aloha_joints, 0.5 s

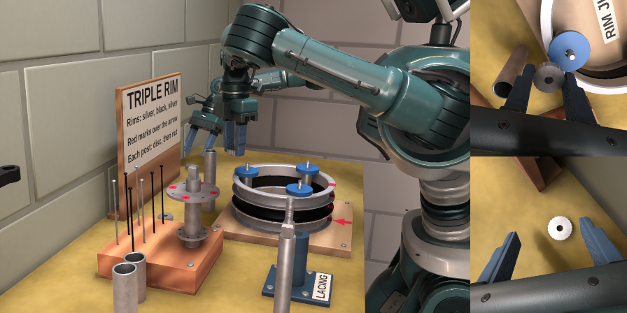R joints 87 42 -101 58 -61 60 -55, 629 -273 63, 23 42 -88, 88 -47 0, 71. L joints 112 13 -107 92 -68 79 -56, 436 7 165, -2 1 -100, -78 63 3, 34. Torso joints 450. Base. Camera 176 1013 456, 24 -93 -29, -96 -26 4
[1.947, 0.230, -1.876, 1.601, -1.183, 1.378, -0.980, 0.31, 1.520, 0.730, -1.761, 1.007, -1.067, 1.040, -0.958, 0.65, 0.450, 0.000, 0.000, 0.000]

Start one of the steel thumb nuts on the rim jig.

[1.946, 0.230, -1.876, 1.600, -1.183, 1.378, -0.982, 0.00, 1.495, 0.679, -1.733, 0.898, -1.038, 1.051, -1.013, 0.65, 0.450, 0.000, 0.000, 0.000]
